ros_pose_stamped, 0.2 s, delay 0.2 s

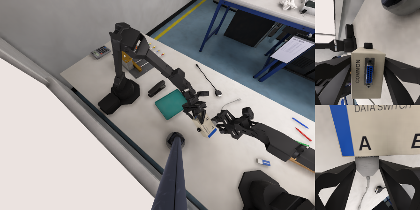R 211 -110 82, 18 43 -89, 14 88 45, 39. L 146 -35 106, -33 -79 -51, 13 50 -86, 46. Camera -113 38 646, 33 26 -91, 62 -78 0
right_pose: {position: {x: 0.2107, y: -0.1099, z: 0.0815}, orientation: {x: 0.091, y: 0.967, z: 0.227, w: 0.070}}
right_gripper: {position: 0.0390}
left_pose: {position: {x: 0.1462, y: -0.0351, z: 0.1060}, orientation: {x: -0.140, y: -0.858, z: 0.481, w: 0.115}}
left_gripper: {position: 0.0458}

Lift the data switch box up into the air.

right_pose: {position: {x: 0.2343, y: -0.1097, z: 0.1047}, orientation: {x: 0.095, y: 0.967, z: 0.224, w: 0.069}}
right_gripper: {position: 0.0345}
left_pose: {position: {x: 0.1703, y: -0.0344, z: 0.1294}, orientation: {x: -0.141, y: -0.858, z: 0.481, w: 0.114}}
left_gripper: {position: 0.0413}
